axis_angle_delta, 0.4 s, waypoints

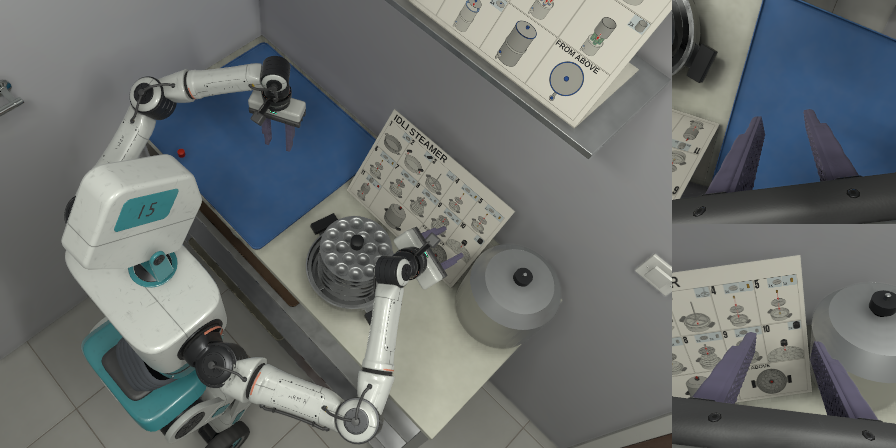R 624 -381 1108, 82 -6 -57, -20 -96 -20, 64. L 523 115 1099, 1 0 -100, -46 89 0, 47. Base. Camera -65 -590 2394, 36 30 -88, 72 -69 6

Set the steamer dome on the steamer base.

right position: 8.0 -13.9 1.0; rotation: -0.94 0.19 -0.29 9.8
left position: 0.0 0.0 0.0
base: 0.0 0.0 0.0
